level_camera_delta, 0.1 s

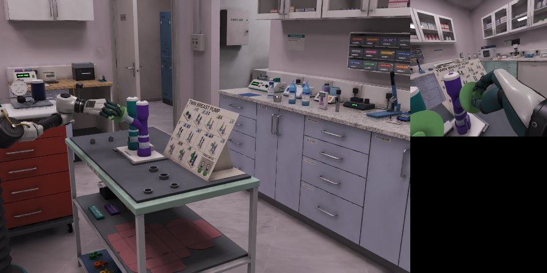R -394 370 1792, 71 55 44, 69 -42 -59, 13, tips 16 33 124, 25 60 126, 6 60 125, -10 43 56, -22 42 51. Base. Camera 613, 0 26 97, 100 0 0

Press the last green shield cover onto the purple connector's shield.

R502501501500500501487t500515495i498492498m500493497r500500500l501499501 B500500500
